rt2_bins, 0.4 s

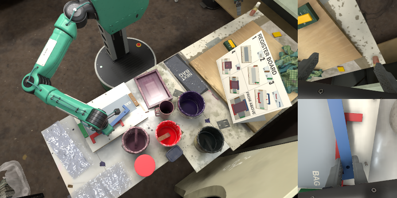R 590 -440 65, 0 1 -100, 98 18 0, 20. L 451 609 209, 28 31 -91, -73 68 1, 110. Base. Camera 895 -392 1056, -29 22 -93, 59 81 1

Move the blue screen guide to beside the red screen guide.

0 133 111 129 128 129 92 255 128 128 128 128 128 128 0 128 128 128
